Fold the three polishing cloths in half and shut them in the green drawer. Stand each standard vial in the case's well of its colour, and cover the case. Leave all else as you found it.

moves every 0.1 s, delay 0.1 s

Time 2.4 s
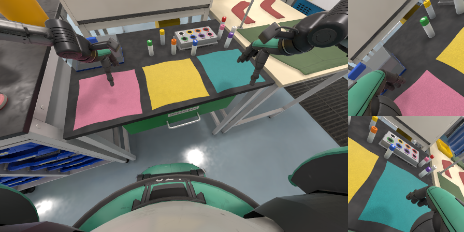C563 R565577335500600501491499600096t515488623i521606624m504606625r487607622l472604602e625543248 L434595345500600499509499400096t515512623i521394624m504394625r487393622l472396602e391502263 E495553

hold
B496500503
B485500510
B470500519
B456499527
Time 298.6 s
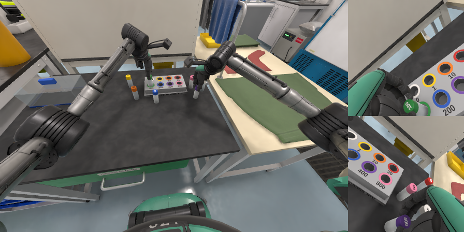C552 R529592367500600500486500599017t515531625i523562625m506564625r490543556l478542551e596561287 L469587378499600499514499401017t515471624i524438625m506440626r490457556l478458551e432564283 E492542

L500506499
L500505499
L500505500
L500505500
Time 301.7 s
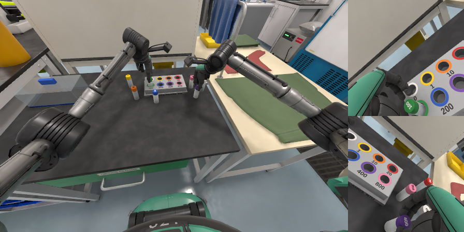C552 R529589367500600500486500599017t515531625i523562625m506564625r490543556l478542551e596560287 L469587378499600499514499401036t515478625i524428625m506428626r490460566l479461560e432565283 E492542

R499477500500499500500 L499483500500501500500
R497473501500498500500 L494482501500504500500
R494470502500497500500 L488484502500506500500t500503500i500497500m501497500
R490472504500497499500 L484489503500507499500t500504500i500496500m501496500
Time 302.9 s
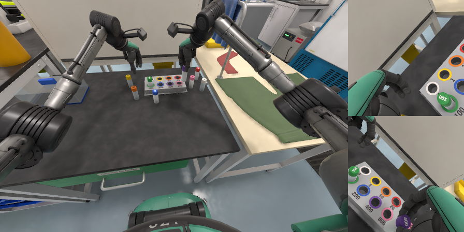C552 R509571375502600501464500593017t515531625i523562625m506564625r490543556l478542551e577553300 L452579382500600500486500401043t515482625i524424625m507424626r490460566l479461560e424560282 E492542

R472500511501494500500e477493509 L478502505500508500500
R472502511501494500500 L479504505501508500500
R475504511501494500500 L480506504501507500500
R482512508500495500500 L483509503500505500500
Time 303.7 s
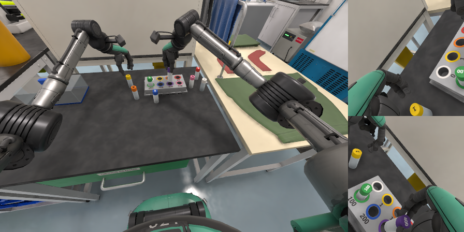C552 R494579382503600502453499588017t515531625i523562625m506564625r490543556l478542551e564553303 L439585385500600500471500404043t515482625i524424625m507424626r490460566l479461560e420559282 E492542

hold
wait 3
Lt500498500m500501500
R500501500499500500500 L500501500t501496499i500501500m500502499
R500503500498500499500 L499503500t501492499i499503500m499504499r500500499l500500499
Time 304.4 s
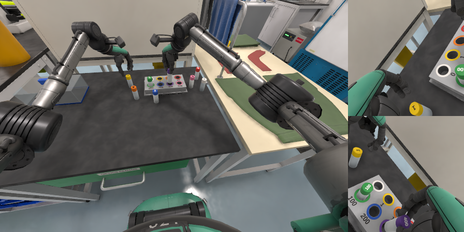C552 R494579382503600502453499588017t515531625i523562625m506564625r490543556l478542551e564553303 L439586385500600500471500404042t515481625i524424625m507424626r490460566l479461560e420559282 E492542

R500505501497499499500 L499504500t500499500i500502500r500501500l500501500
R500505501 L499504501t500498500i500501500m500501500r500500499l500500499
R500505500 L499504501t500503500i500501500r500500501l500500501
R500505499 L500505500
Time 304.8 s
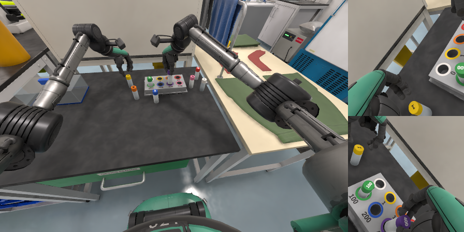C552 R494581382504600499453502588017t515531625i523562625m506564625r490543556l478542551e563553303 L439587385500600500471500404036t515478624i524426625m506427625r490460566l479461559e421559282 E492542

R501505500 L500505499t500502500
R500505500t502514495m501494498 L500505500
R500506500 L500505500r500500499
R500506499 L500505500
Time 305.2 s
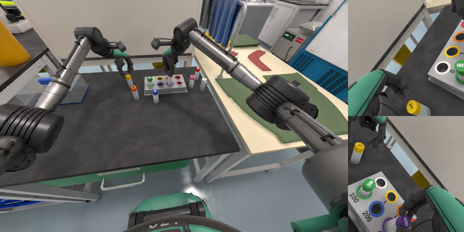C552 R494584382504600499453502588017t515531624i524562625m506564625r490543556l478542551e563554302 L439590385500600500471500404037t515479624i524427625m507427625r490460567l479461560e421560281 E492542

R500505499 L500505500l500500499
R500505499 L500505499
R500505499 L500505499
R500505500
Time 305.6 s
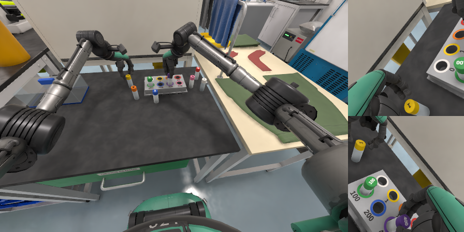C552 R494586382504600499453502588017t515531624i524563625m507564625r490543556l478542551e563556302 L439592385500600500471500404037t515479624i524427625m507427625r490460566l479461559e421561281 E492542

R500505500
R500505499
R500505499
R501505500
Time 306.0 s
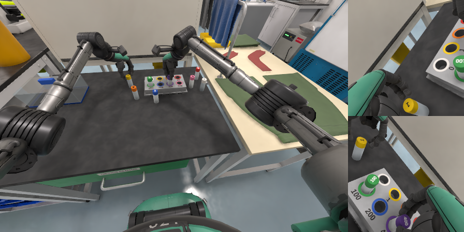C552 R494589382504600499453502588017t515531624i524563625m507564625r490543556l478542551e563557302 L439593385500600500471500404037t515480624i524427625m507427625r490460566l479461559e421561281 E492542

R501505500
R500499500
hold
hold
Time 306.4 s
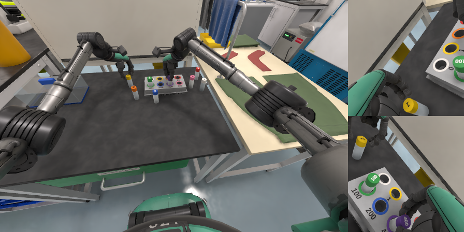C552 R494589382504600500453502588017t515531624i524562625m507564625r490543556l478542551e563557302 L439593385500600500471500404037t515480624i524427625m507427625r490460566l479461559e421561281 E492542

hold
hold
hold
R500500499t501510497i499495499m499495498 Lt500498500i500502500m500502500
Rt500503499i500498499m500498499 Lt500496500i500504500m500504500
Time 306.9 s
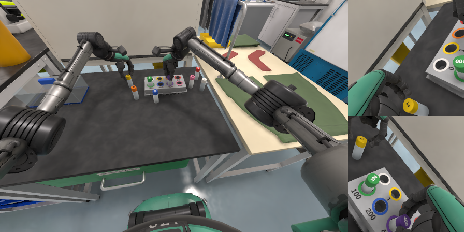C552 R494589382504600499453502588017t515531624i524562625m507564625r490543556l478542551e563557302 L439592385500600500471500404037t515479624i524428625m507427625r490460566l479461559e421561281 E492542

Rt500499500i500501500m500501500 Li500504500m500504500
Rt500499500 Lt500496500i500504500m500504500
Rt500499500i500502500m500502500 Li500504500m500504500
Rt500498500i500503500m500503500 Lt500497500i500504500m500504500
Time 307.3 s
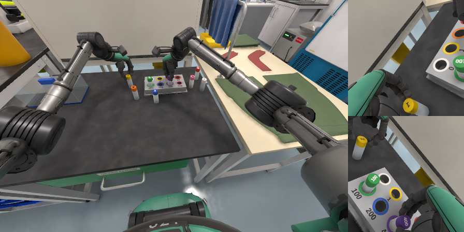C552 R494589382504600499453502588021t515529624i524564625m507566625r490543556l478542551e563557302 L439592385500600500471500404027t515475624i524433625m506432625r490460566l479461559e421561281 E492542

Rt500494500i500506500m500506500r500499501l500499501 Lt500497500i500504500m500504500
Rt500493500i500507500m500506500r500499502 Lt500497500i500504500m500504500
Rr500498506l501498505 Lt500497500i500505500m500504500
Ri500503500r500499504l501499503 Lt500497500i500502500m500504500
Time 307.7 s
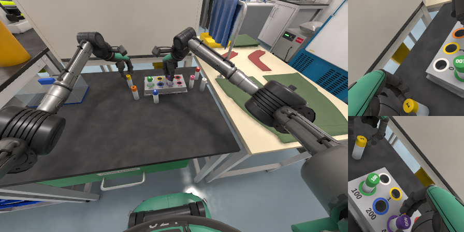C552 R494589382504600499453502588034t515522624i524571625m507572625r490542558l478541552e563557302 L439592385500600500471500404020t515472624i524437626m506437625r490460566l479461559e421561281 E492542

Rr500498507l501499506 Lt500501500i500499500m500505500
Rr500499505 Lt500498500i500502500m500501500
Rl500499504 Lt500492499i499505499m500502499r500500499l500500499
Rr500500502l500500502 Lt500489497i499506498m500502498r500500497l501500497
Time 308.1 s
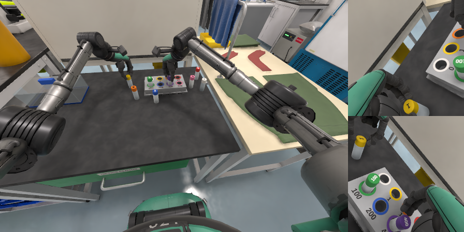C552 R494589382504600499453502588036t515521624i524572625m507572625r490540565l478539558e563557302 L439592385500600500471500404019t515473625i524438626m507438625r490460566l479461559e421561281 E492542

Lt500491498i499504499
Li499505498r500500497
Lt501492498m499504499r500500497l501500498
Lt501491498l500500498
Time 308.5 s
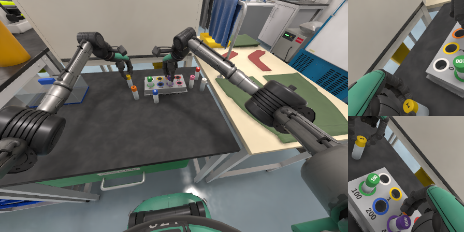C552 R494589382504600499453502588036t515521624i524572625m507572625r490540566l478539559e563557302 L439593385500600500471500404018t515471624i523438625m506438625r490460561l479461556e421561281 E492542

Lr500500497l500500498
Lr500500497l500500498
Lt501490497m500504498l500499498
Lr500499498l500499498
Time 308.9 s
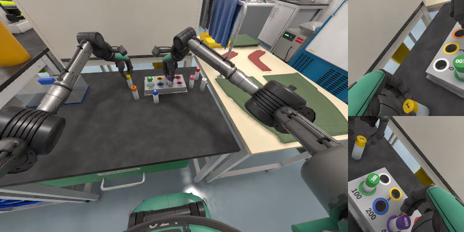C552 R494589382504600499453502588036t515521624i524572625m507572625r490540566l478539559e563557302 L439593385500600500471500404018t515471624i523438625m506439625r491460558l479460553e421561281 E492542

hold
Lr499499499l500499499
Lt501490497i499506498r499499499l500499499
R500499500 L500498500t501489497
R500495500 L500494500r500499499l500499499
R500489500 L500488499r500499499
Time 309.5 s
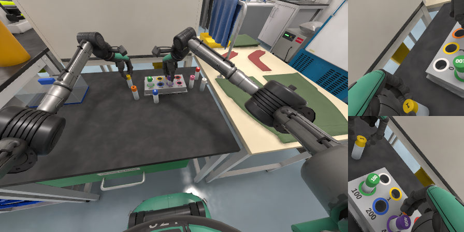C552 R494589382504600499453502588036t515521624i524572625m507572625r490540566l478539559e563556302 L439592385500600500471500404018t515471624i523438625m506439625r490459557l478459552e421561281 E492542

R501482500500501500500 L501481499m500505498
R504479502 L501475500t501488497r500499499
R511481507500502500500 L504471501
R518486511500504501500t500497500i500504500m500503500 L507470501
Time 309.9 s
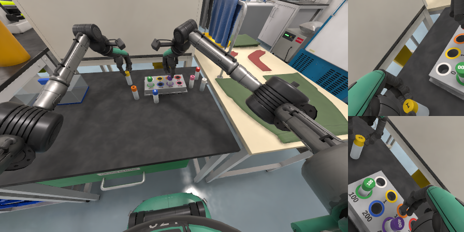C552 R495582383504600499454502589036t515521624i524572625m507572625r490540566l478539559e563553303 L439584385500600500471500404018t515471624i523438625m506439625r490458556l478458551e421557283 E492542

R523491515500504501500t500496500m500504500 L513471502500499500500
R525495516501504501500 L518475503
R525498516501503500500 L524484504500499500500
R525499516500503500500i500501500 L529491505
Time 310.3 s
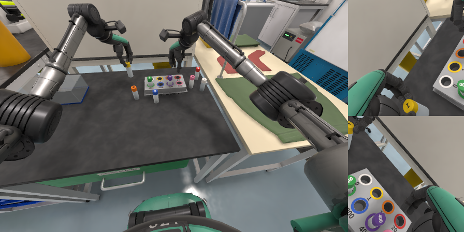C552 R506579390502600500459501591043t515518624i524576625m507576625r490540566l478539559e565551303 L446573387500600500472500404017t515471624i523438625m506439625r490457556l478458551e425551285 E492542

R525499517500503500500 L532495505500499500500
R525499517500503501500 L532496505501499500500
R525499516501503501500 L532498505501499500500
R525500516501503500500 L532499505501499500500
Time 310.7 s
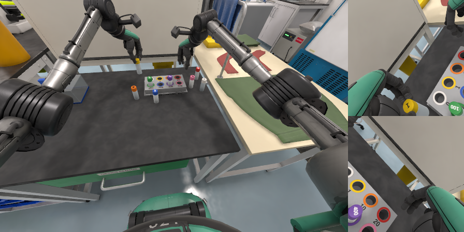C552 R516578397501600499463501593044t515518624i524576625m507576625r490540566l478539559e566549303 L460571389500600501473501404017t515471624i523438625m506439625r490457556l478458551e433549288 E492542

R525501516501503500500 L532500505
R524502516 L532501506500499500500e521486504
R524502516500502500500 L532501506e521482502
R524503516500503500500 L530504505e520483502
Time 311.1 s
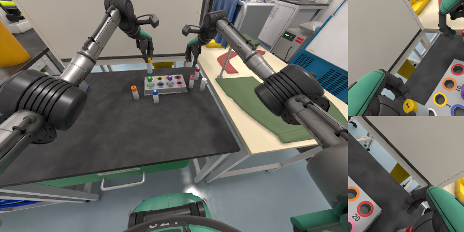C552 R526579404501600499466501594044t515518624i524576625m507576625r490540566l478539559e564546304 L473572391500600501475500403017t515471624i523438625m506439625r490457556l478458551e442543289 E492542

R521505514 L523510503501499500500e514491500
R517509511501502500500 L514518502e507500500
R511510508 L507518501e503504500
R507511505500501500500 L503515500e501505500
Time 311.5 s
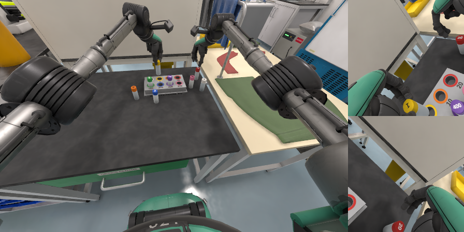C552 R533582408501600500469500595044t515518624i524576625m507576625r490540566l478539559e561544305 L479577393499600501476501403017t515471624i523438625m506439625r490457556l478458551e446541290 E492542

L501507500e499502500
R501501500
hold
hold
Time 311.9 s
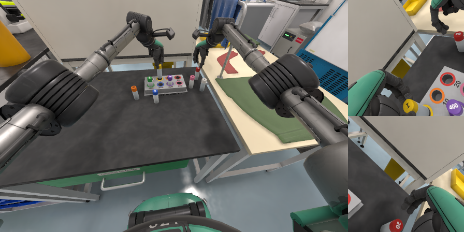C552 R535584409500600500469501595044t515518624i524576625m507576625r490540566l478539559e560543305 L480580393500600501476501403017t515471624i523438625m506439625r490457556l478458551e446542290 E492542

hold
Rt500503500i500498500m500497500 L500500500
R500502499i500499500m500498500 L499502500
R501504499501500501500t500501500 L499503500500500499500
R501505499t500501500m500499500 L498505500
